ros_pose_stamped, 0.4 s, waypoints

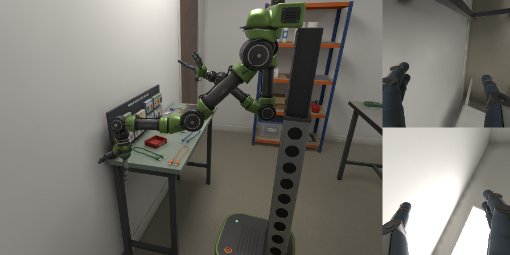R 506 -90 1380, 56 50 66, -82 46 34, 126, tips 0 -75 146, 12 74 147, -12 74 147. L 687 443 903, 45 16 -88, -89 4 -45, 126, tips 0 75 145, 12 -74 147, -12 -74 147. Base. Camera -50 1284 1544, 34 -86 -37, -93 -36 0
right_pose: {position: {x: 0.5063, y: -0.0903, z: 1.3804}, orientation: {x: -0.053, y: 0.407, z: 0.519, w: 0.750}}
right_gripper: {position: 0.1261}
right_thumb: {thumb_x: 0.0000, thumb_y: -0.0749, thumb_z: 0.1456}
right_index: {index_x: 0.0115, index_y: 0.0737, index_z: 0.1467}
right_middle: {middle_x: -0.0115, middle_y: 0.0737, middle_z: 0.1467}
left_pose: {position: {x: 0.6873, y: 0.4426, z: 0.9027}, orientation: {x: -0.685, y: 0.685, z: -0.104, w: 0.224}}
left_gripper: {position: 0.1261}
left_thumb: {thumb_x: 0.0000, thumb_y: 0.0752, thumb_z: 0.1454}
left_index: {index_x: 0.0115, index_y: -0.0741, index_z: 0.1465}
left_middle: {middle_x: -0.0115, middle_y: -0.0741, middle_z: 0.1465}
base: {forward: 0.0000, left: 0.0000, turn_left: 0.000}

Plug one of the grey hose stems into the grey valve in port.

right_pose: {position: {x: 0.5438, y: -0.0830, z: 1.2319}, orientation: {x: -0.053, y: 0.681, z: 0.324, w: 0.655}}
right_thumb: {thumb_x: 0.0000, thumb_y: -0.0748, thumb_z: 0.1456}
right_index: {index_x: 0.0115, index_y: 0.0736, index_z: 0.1467}
right_middle: {middle_x: -0.0115, middle_y: 0.0736, middle_z: 0.1468}
left_pose: {position: {x: 0.6880, y: 0.4428, z: 0.9021}, orientation: {x: -0.685, y: 0.685, z: -0.104, w: 0.224}}
